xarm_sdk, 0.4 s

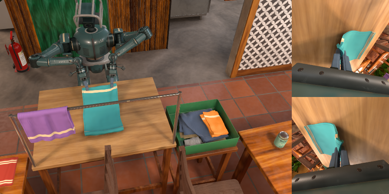R 476 -85 912, 56 17 -81, -82 -1 -57, 5. L 476 92 910, 56 -16 -81, 82 0 57, 5. Base. Camera 1994 3 2242, -70 16 -69, 21 98 1
right.set_servo_cartesian([476.5, -85.3, 911.7, -144.8, 7.7, -84.2])
right.set_gripper_position(37)
left.set_servo_cartesian([475.5, 91.9, 910.3, 145.2, 7.4, 84.8])
left.set_gripper_position(35)
base.move(0.0, 0.0, 0.0)

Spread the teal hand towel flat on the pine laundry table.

right.set_servo_cartesian([418.3, -84.5, 850.3, -154.2, 8.6, -85.6])
right.set_gripper_position(1)
left.set_servo_cartesian([417.4, 91.4, 850.0, 154.8, 8.3, 86.1])
left.set_gripper_position(0)
base.move(0.2, 0.0, 0.0)
